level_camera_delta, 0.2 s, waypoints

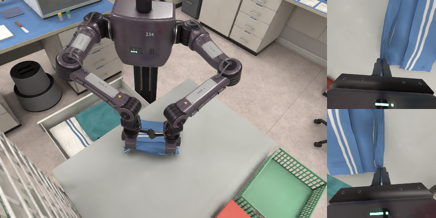R -87 932 477, -1 100 -6, -3 -6 -100, 4. L 90 934 461, 0 100 -5, 3 5 100, 5. Base. Camera 1816, 5 79 61, 100 -7 0

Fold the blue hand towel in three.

R502491521497500501502 L502490521496500499495 B500500500
